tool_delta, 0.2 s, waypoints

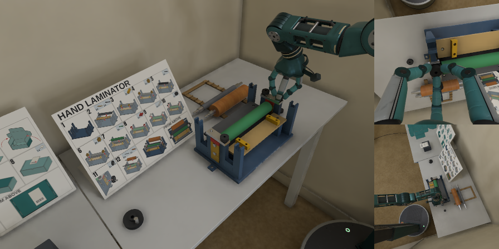R 282 539 741, -15 99 -1, -99 -15 -7, 22, tips 0 -21 152, 16 9 151, -16 9 152. Base. Camera 695, -5 66 75, 100 7 0

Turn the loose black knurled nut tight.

R499501499500492558485t500509496i492495496m508495496 B500500500
